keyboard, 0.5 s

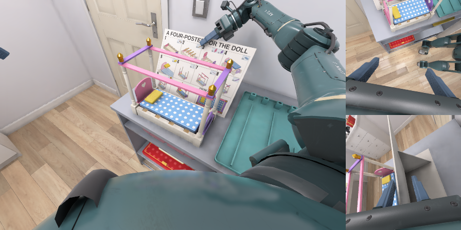R 140 253 637, -76 65 5, 46 49 74, 39. L -366 141 250, 41 90 17, 39 0 -92, 110. Base. Head -27 49. Camera 494, 0 76 65, 100 0 0

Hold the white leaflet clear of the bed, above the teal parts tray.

R> a1 x37
